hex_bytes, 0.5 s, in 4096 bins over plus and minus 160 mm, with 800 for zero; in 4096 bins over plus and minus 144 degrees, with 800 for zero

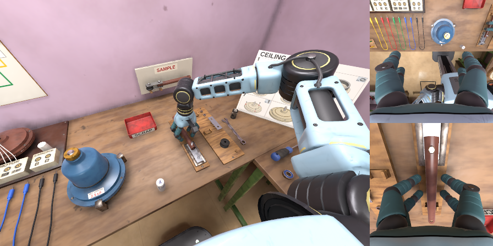R 1 484 384, 0 100 -1, -90 0 -44, 36, tips 19 -26 131, 19 26 131, -19 26 131, -19 -26 131. L -370 57 144, 0 100 0, 91 0 42, 112, tips 19 66 131, 19 -66 131, -19 -66 131, -19 66 131. Base. Head -25 47. Camera 517, 0 73 68, 100 0 0

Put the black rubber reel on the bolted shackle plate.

8B172B5C48008017F9B6680080E8018007E77FB8007E87FA8008207FA800800800800800800000800800800800800800800800800800800800800800800800800
